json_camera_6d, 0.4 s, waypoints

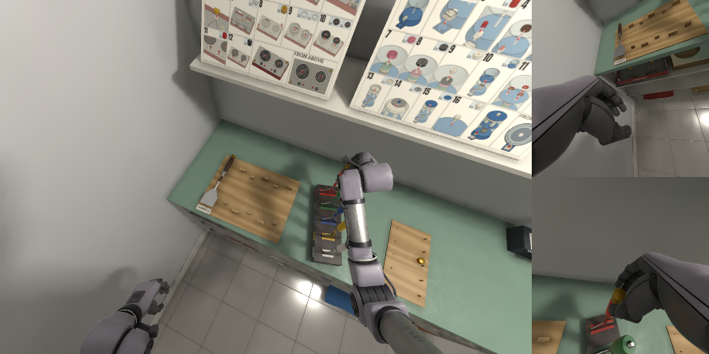R 306 -37 763, -24 21 95, 68 -66 32, 32, tips 15 24 124, 23 70 125, 5 70 126, -11 40 65, -27 38 59. L -339 399 672, 3 62 79, 7 78 -62, 26, tips 15 -26 124, 22 -68 126, 5 -68 126, -11 -40 66, -27 -38 59. Base. Camera 992, 0 -44 -90
{"right": {"position": [0.306, -0.037, 0.763], "rotation": [-0.689, -0.724, -0.016, 0.684, -0.657, 0.317], "gripper": 0.032, "thumb": [0.015, 0.024, 0.124], "index": [0.023, 0.070, 0.125], "middle": [0.005, 0.070, 0.126], "ring": [-0.011, 0.040, 0.065], "little": [-0.027, 0.038, 0.059]}, "left": {"position": [-0.339, 0.399, 0.672], "rotation": [0.997, -0.071, 0.018, 0.068, 0.784, -0.616], "gripper": 0.026, "thumb": [0.015, -0.026, 0.124], "index": [0.022, -0.068, 0.126], "middle": [0.005, -0.068, 0.126], "ring": [-0.011, -0.040, 0.066], "little": [-0.027, -0.038, 0.059]}, "base": [0.000, 0.000, 0.000]}

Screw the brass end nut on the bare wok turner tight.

{"right": {"position": [0.306, -0.038, 0.762], "rotation": [-0.942, -0.149, -0.301, 0.005, -0.902, 0.431], "gripper": 0.021, "thumb": [0.015, 0.029, 0.124], "index": [0.021, 0.064, 0.125], "middle": [0.005, 0.064, 0.126], "ring": [-0.011, 0.040, 0.066], "little": [-0.028, 0.037, 0.059]}, "left": {"position": [-0.338, 0.398, 0.672], "rotation": [0.997, -0.071, 0.020, 0.068, 0.785, -0.616], "gripper": 0.027, "thumb": [0.015, -0.026, 0.124], "index": [0.023, -0.068, 0.126], "middle": [0.005, -0.068, 0.126], "ring": [-0.012, -0.040, 0.065], "little": [-0.027, -0.038, 0.059]}, "base": [0.000, 0.000, 0.000]}
